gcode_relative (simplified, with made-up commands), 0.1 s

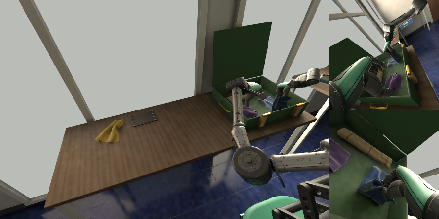R 553 -134 78, -2 0 -100, 100 -3 -2, 0, tips 14 40 124, 22 50 126, 4 49 126, -12 47 122, -27 49 110. L 476 162 198, 11 -32 -94, -33 88 -34, 65, tips 15 -6 124, 21 -87 125, 4 -87 125, -12 -87 122, -28 -90 109. Base. Camera -30 735 700, 76 -16 -63, -27 -96 -8

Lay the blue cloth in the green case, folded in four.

T1 G91 G1 X4.8 Y0.1 Z-1.6 A0.0 B0.9 C0.2 S0.0
T2 G91 G1 X0.0 Y0.0 Z0.0 A0.0 B0.0 C0.0 S65.5
